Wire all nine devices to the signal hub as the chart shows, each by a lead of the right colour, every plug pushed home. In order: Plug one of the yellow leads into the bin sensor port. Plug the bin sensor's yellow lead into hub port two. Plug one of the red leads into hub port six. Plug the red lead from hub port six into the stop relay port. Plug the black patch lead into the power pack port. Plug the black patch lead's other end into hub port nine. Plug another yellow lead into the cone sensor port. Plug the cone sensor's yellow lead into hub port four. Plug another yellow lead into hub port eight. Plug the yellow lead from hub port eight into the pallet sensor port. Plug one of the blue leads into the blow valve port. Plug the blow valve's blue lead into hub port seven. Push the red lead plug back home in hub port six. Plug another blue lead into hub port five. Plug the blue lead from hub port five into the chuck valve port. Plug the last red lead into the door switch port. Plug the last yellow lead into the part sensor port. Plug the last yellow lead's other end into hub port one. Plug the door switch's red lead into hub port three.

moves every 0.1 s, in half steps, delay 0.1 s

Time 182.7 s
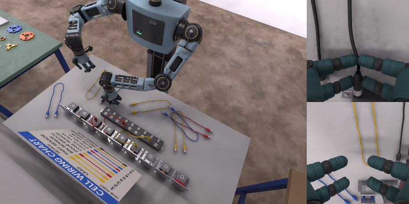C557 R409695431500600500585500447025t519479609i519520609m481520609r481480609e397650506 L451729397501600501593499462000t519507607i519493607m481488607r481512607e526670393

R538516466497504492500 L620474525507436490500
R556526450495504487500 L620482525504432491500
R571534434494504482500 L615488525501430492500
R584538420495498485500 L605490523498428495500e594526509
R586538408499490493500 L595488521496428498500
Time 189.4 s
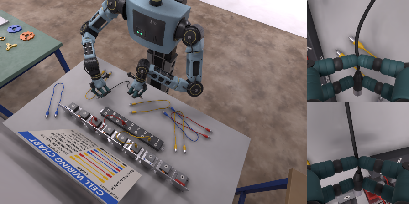C557 R436719399519589459579461453000t519493607i519508607m481512608r481488607e408670496 L488710396480596482557526578000t519506607i519494607m481488608r481512607e571681396

R525464493445524455500t500509493 L486480466475444544500
R528466495449526452500 L489480465474444546500
R531470498452528449500 L491478466473446547500
R533474499455530446500i500486488 L493476465473448549500
R535478500458530445500i500486489 L494474463474452552500e528504527
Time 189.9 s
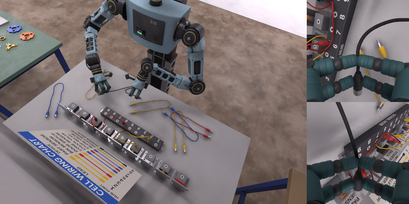C557 R441711396532560427554425462000t519494607i519507607m481512608r481488607e410669511 L485706388466583457512549586000t519506607i519494607m481488608r481512607e576683401

R537480500463530443500 L497472460475454554500e528502525
R538482498468530443500 L500470459476456557500
R536486498473530441500 L503468456478458558500
R532490496477530441500 L507466453480460559500
R529498493481528438500 L510464450483460560500
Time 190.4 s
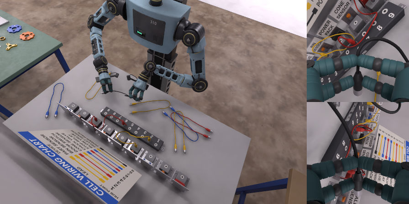C557 R449706395532526409514404477000t519494607i519506607m481512608r481488607e413670516 L484699379457560432465558574000t519506607i519494607m481488608r481512607e581684407

R526504489482528436500 L514462447485460561500t500492494
R520508484482526434500 L516460446487460562500e514502519
R512512481485526433500 L520458443489462563500e506502516
R503514477488526432500 L522458442492462564500e503504514
R496516474490526431500 L524456438495462563500e496506516
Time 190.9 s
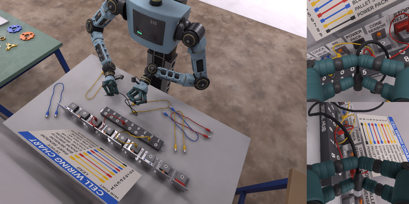C557 R452707392520502402467406491000t519494607i519506607m481512608r481488607e414673509 L486691368458535416426540554000t519506607i519494607m481488608r481512607e584685411

R492516473493526430500 L525456437498462562500e488508512
R488514471493528430500 L525456435500466556500
R488512471495528430500 L521464446501474544500
R485508468495530430500 L513472458501484529500
R485508468495530430500 L508482475
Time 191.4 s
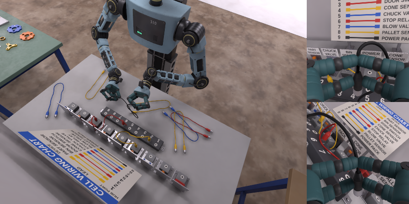C557 R450709386499491400426433506000t519494607i519506607m481512608r481488607e422681504 L491683355469519407406506533000t519506607i519494607m481488608r481512607e583686413

R484508465495530430500
R483506463496532433500e557530468
R481504457496534433500e559528464
R479504452496534438500
R477504447495532444500
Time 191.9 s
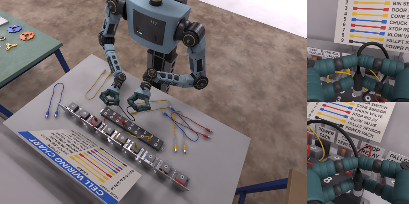C557 R446711379475493404407474526000t519495607i519506607m481512608r481488607e433687498 L491680352471518406404500529000t519505607i519494607m481488608r481512607e582686413

R480502450497524460500
R482500460
R489500476r500515489
R494498489
hold
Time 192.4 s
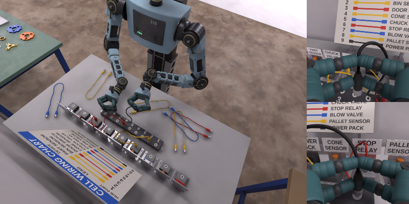C557 R441712369459500409409500541000t519495607i519506607m481512608r481488607e441690490 L492680351471518406404500529000t519505607i519494607m481488608r481512607e582686413

R500498500
hold
Li500513489
R502500501
R502504501501500503500
R503506499503500503500
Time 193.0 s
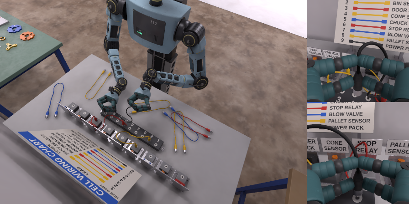C557 R441712369459500409409500541000t519495607i519506607m481512608r481488607e441690489 L492680352471518406404500530000t519505607i519494607m481488608r481512607e582686413

R502510501
R502512501
R501514503
R501512503
R500514504
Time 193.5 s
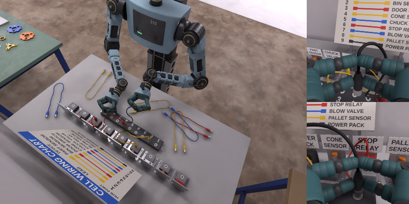C557 R442714368459501409409498541000t519495607i519506607m481512608r481488607e442690488 L492680352471518406404500529000t519505607i519494607m481488608r481512607e582686413

R500516504
R500520504
R501518503
hold
hold
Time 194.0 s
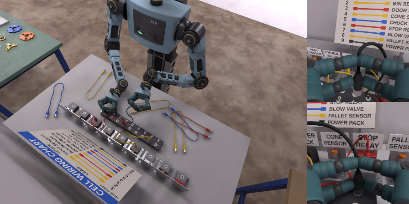C557 R442716369459501409409498541000t519495607i519506607m481512608r481488608e442690487 L492680352471517406404500529000t519505607i519494607m481488608r481512607e582686413

R500502504
R500500504
Rm500484488
hold
hold
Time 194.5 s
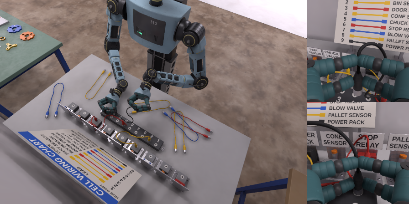C557 R442716369459501409409498541000t519495607i519506607m481512608r481488608e442690488 L492680351471518406404500529000t519506607i519494607m481488608r481512607e582686413

R501500503t500508494m500485488 L493498495
R500500500t500503497i500493493m500490492r500510492 L486496487
Rt500493501i500505499m500500498r500500498 L472496475502506494500
Rt500488502i500514502m500508501r500492501 L460494466507516488500
R501500503t500488502i500515502m500509501r500491501 L456496466513530479500e490482446
Rt500487502i500514502m500509501r500491501 L457498473517542475500e508470434
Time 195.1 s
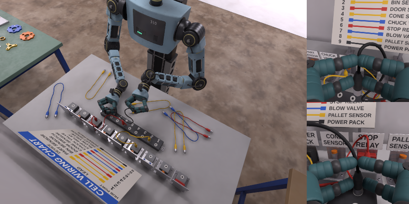C557 R442716368459501409409498541004t519489607i519510607m481514608r481486608e442690488 L488680348469519407405502532000t519506607i519494607m481488608r481512607e578686411

R502498505t500494501i500506501m500504501r500496501 L462500482521550472500e522460427
R503496508m500501500 L466500488520554474500e528452427
R505496515 L469502491521556476500
R510496524t500501500i500499500r500501500 L471504492519556480500
R520494545 L473504493518558484500
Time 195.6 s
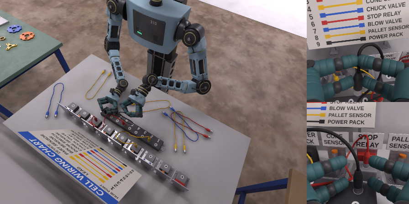C557 R442716369459501409409498541027t519479609i519521609m481522609r481479609e442690488 L479681344447538424421512560000t519505607i519494607m481488608r481512607e581679397

R528488566501498498500e492500555 L473504493517558490500
R532474579505492489500 L474504494515556495500
R531460576510484481500 L476506494514554502500
R522442555510478472500 L479508493512552507500
R515428532506474466500t500495501i500505501m500504501r500495501 L480508491512548514500
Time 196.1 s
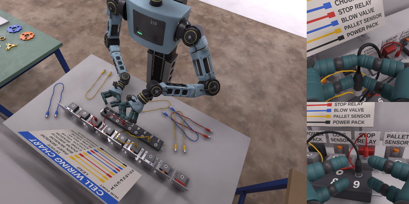C557 R447713381463506407407501538025t519479609i519521609m481521609r481479609e440690500 L473683343427549453451509587000t519505607i519494607m481488608r481512607e586668386

R510416513506478466500t500483511i500518512m500517512r500482512e451476529 L482510490509540521500
R507412505507488473500t500484513i500519514m500518514r500481514e456480507 L486510487505532524500
R508418512517504485500t500489510i500515512e473490491 L488510486501524529500r500485489
R510430524526516500500t500494505 L491512485498516530500e500478485
R514444534532522511500r500498502 L493514486496506531500
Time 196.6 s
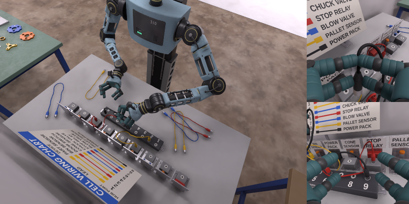C557 R449698385475518405406518528058t519463621i519538621m481537621r481462621e432685507 L468686342411541478476500597000t519505606i519494607m481488608r481512607e588660381

R514452539533524518500 L495516485493496532500t500492494
R512462538527522518500 L495522485490484533500
R509472534518516514500 L496528483489472532500
R505484524509510508500 L499534482488460529500e482544527
R502492516 L501538481488450523500
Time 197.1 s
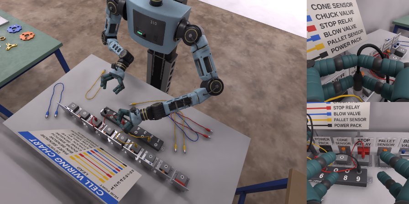C557 R451688391460533415410503543064t519460623i519540624m481540623r481460623e436688503 L466689338405520474474499596000t519505606i519494607m481488608r481512608e587665384

R501496507502502501500 L504544480489442517500
L509554478492436508500
L512568477497436501500m500515488
L513576479501442498500
L508568486502460496500
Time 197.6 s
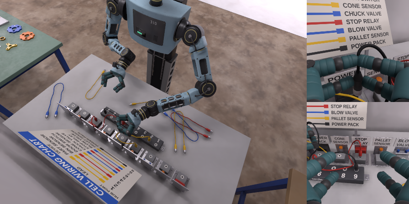C557 R452688393458534416411500545064t519460623i519540624m481540623r481460623e437688503 L467697332420506440440500580000t519505606i519494607m481488608r481512608e581671387

L504552495
L500530500501490498500
hold
L498506504
hold
